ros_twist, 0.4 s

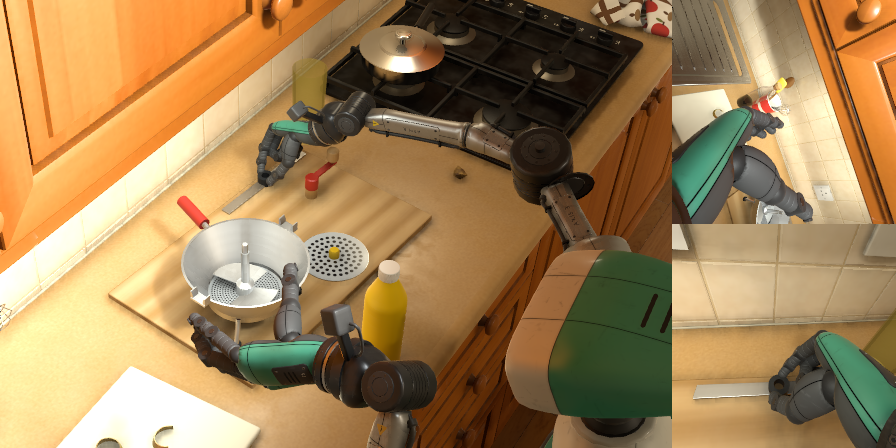R 685 -551 31, 35 35 -87, 71 -70 0, 11, tips 15 28 124, 15 63 125, 6 44 68, -10 40 61, -21 40 55. L 510 105 415, 56 -83 -5, -74 -53 41, 96, tips 15 12 123, 21 -106 124, 4 -106 125, -13 -107 122, -28 -104 102. Base. Camera 240 917 1307, 15 -72 -67, -97 -25 5

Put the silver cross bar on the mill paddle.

right_twist: {linear: {x: 0.000, y: 0.002, z: 0.049}, angular: {x: 0.00, y: 0.00, z: 0.00}}
right_gripper: {position: 0.000}
right_thumb: {thumb_x: 0.000, thumb_y: 0.000, thumb_z: 0.000}
right_index: {index_x: 0.000, index_y: 0.000, index_z: 0.000}
right_middle: {middle_x: 0.000, middle_y: 0.000, middle_z: -0.009}
right_ring: {ring_x: -0.002, ring_y: 0.002, ring_z: -0.006}
right_little: {little_x: -0.001, little_y: 0.000, little_z: -0.007}
left_twist: {linear: {x: 0.000, y: 0.000, z: 0.000}, angular: {x: 0.00, y: 0.00, z: 0.00}}
left_gripper: {position: 0.096}
left_thumb: {thumb_x: 0.000, thumb_y: 0.000, thumb_z: 0.000}
left_index: {index_x: 0.000, index_y: 0.000, index_z: 0.000}
left_middle: {middle_x: 0.000, middle_y: 0.000, middle_z: 0.000}
left_ring: {ring_x: 0.000, ring_y: 0.000, ring_z: 0.000}
left_little: {little_x: 0.000, little_y: 0.000, little_z: 0.000}
cmd_vel: {linear: {x: 0.000, y: 0.000}, angular: {z: 0.000}}
